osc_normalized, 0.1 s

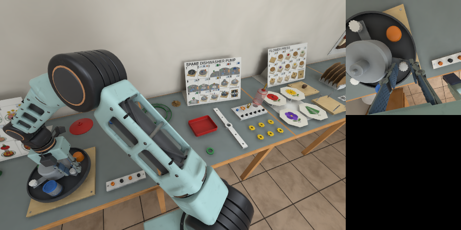R 398 430 116, -1 0 -100, -3 -100 0, 34. Base. Camera -3 110 728, 67 -22 -71, -31 -95 0

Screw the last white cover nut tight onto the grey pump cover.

[0.000, 0.000, 0.000, 0.003, 0.006, 0.002, 0.51, 0.000, 0.000, 0.000]
